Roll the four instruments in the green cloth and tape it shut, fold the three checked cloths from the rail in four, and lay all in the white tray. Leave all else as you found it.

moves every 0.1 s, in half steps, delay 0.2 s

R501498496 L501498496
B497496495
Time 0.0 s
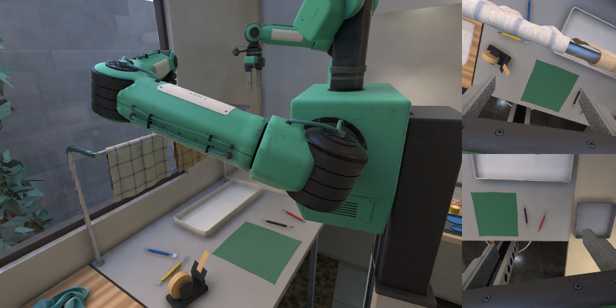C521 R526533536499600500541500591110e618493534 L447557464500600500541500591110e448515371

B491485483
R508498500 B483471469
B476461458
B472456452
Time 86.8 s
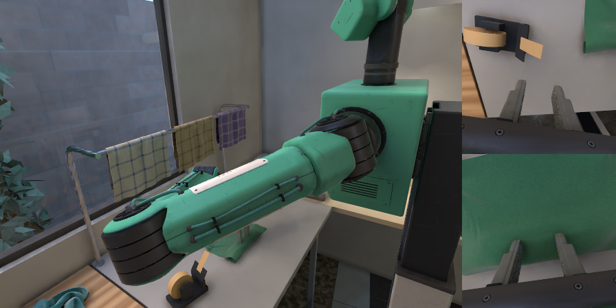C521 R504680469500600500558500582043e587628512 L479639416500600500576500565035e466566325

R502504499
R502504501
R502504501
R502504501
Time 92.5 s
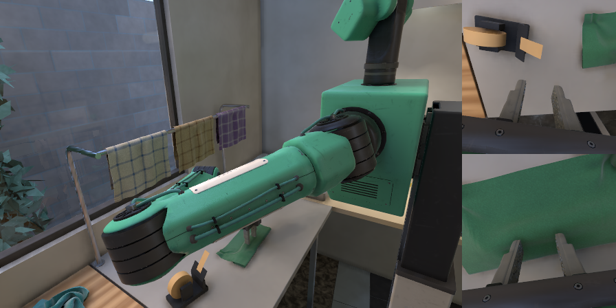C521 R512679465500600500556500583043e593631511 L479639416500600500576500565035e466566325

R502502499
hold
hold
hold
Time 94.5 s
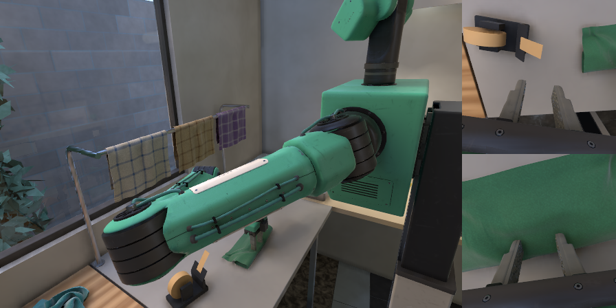C521 R518682460500600500556500583043e597633510 L479639416500600500576500565035e466566325

R518502490
R517502493
R517502493
R516502491
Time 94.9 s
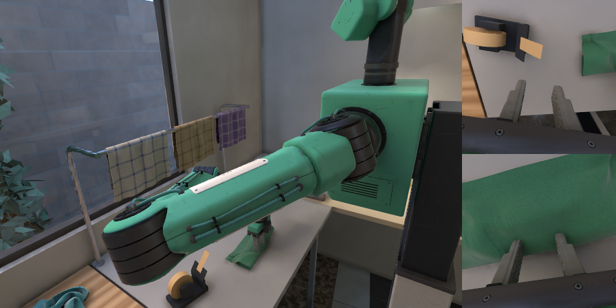C521 R521682458500600500556500583043e599634509 L479639416500600500576500565035e466566325

R518502490
R515502493
hold
hold
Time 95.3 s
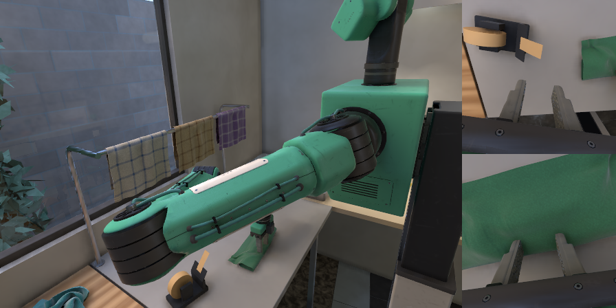C521 R523682456500600500556500583043e601635509 L479639416500600500576500565035e466566325

hold
R502494501
R502486501
R497474503500498500500
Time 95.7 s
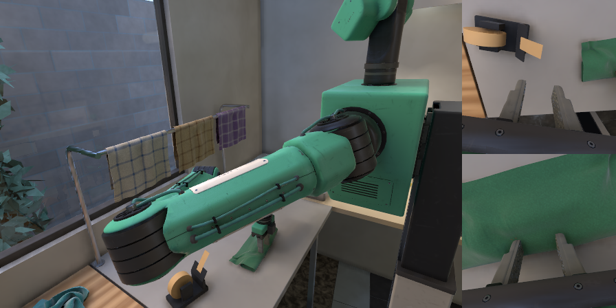C521 R524682456500600500556500583043e601635509 L479639416500600500576500565035e466566325

R492464507
R483466513
R475476520
R478486517
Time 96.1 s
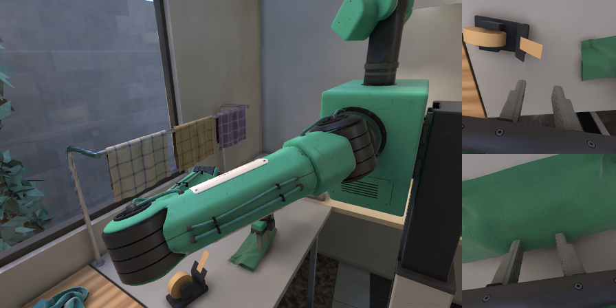C521 R524678457500600500555500584043e600634510 L479639416500600500576500565035e466566325

R486492510
R494494506
hold
hold
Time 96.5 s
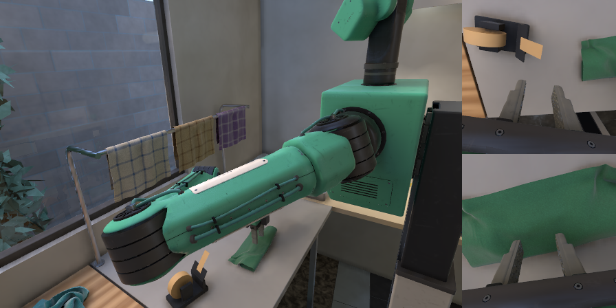C521 R519674460500600500555500584043e596632510 L479639416500600500576500565035e466566325

hold
R502504501
R502508501500498500500
R504516501
R504522501500498500500
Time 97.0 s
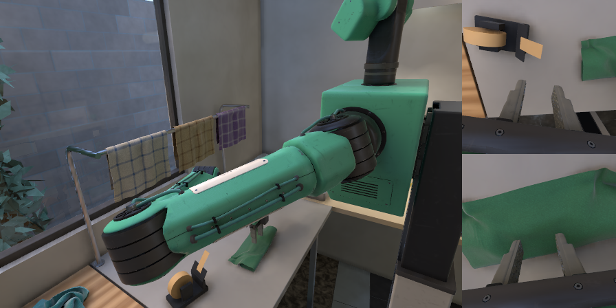C521 R518674460500600500555500584043e596632510 L479639416500600500576500565035e466566325

R504526501500496500500
R502524499
R502518499
R502510499
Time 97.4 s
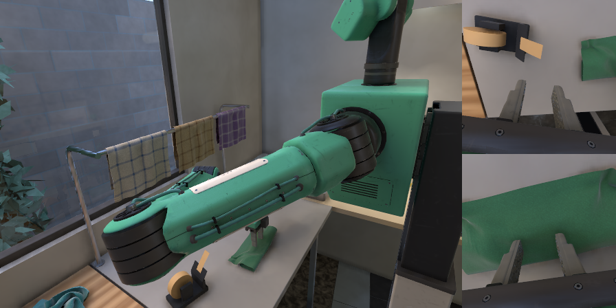C521 R518678460501600500554500584043e597633510 L479639416500600500576500565035e466566325

hold
R502500501500498500500
hold
hold
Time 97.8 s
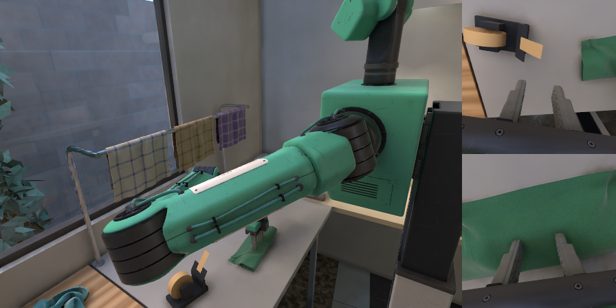C521 R518681460501600500553500585043e597633510 L479639416500600500576500565035e466566325

hold
R502500499
R502502499
hold
R504502501
